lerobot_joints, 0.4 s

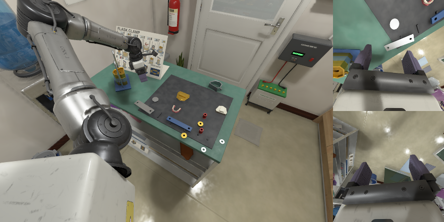R joints 99 62 -89 109 97 -98 47, 479 -335 299, 0 0 -100, 0 -100 0, 94. L joints 50 129 -90 100 -54 52 143, 110 714 187, 17 -10 -98, 12 -98 12, 76. Torso joints 413. Base. Head 83 53. Camera 169 74 675, 7 60 -80, 99 -12 0
{"right_j1.pos": 99.3, "right_j2.pos": 62.5, "right_j3.pos": -88.6, "right_j4.pos": 109.4, "right_j5.pos": 97.3, "right_j6.pos": -97.6, "right_j7.pos": 47.5, "right_grip.pos": 100, "left_j1.pos": 50.5, "left_j2.pos": 129.5, "left_j3.pos": -90.2, "left_j4.pos": 99.8, "left_j5.pos": -54.3, "left_j6.pos": 52.5, "left_j7.pos": 143.3, "left_grip.pos": 81, "t1.pos": 413.5, "forward.pos": 0.0, "left.pos": 0.0, "turn_left.pos": 0.0, "pan.pos": 83.1, "tilt.pos": 52.7}

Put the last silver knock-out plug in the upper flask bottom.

{"right_j1.pos": 99.4, "right_j2.pos": 62.4, "right_j3.pos": -88.6, "right_j4.pos": 109.4, "right_j5.pos": 97.3, "right_j6.pos": -97.7, "right_j7.pos": 47.5, "right_grip.pos": 100, "left_j1.pos": 65.7, "left_j2.pos": 129.7, "left_j3.pos": -92.0, "left_j4.pos": 104.1, "left_j5.pos": -68.1, "left_j6.pos": 55.8, "left_j7.pos": 153.2, "left_grip.pos": 81, "t1.pos": 413.0, "forward.pos": -0.2, "left.pos": 0.1, "turn_left.pos": 0.0, "pan.pos": 83.0, "tilt.pos": 52.7}
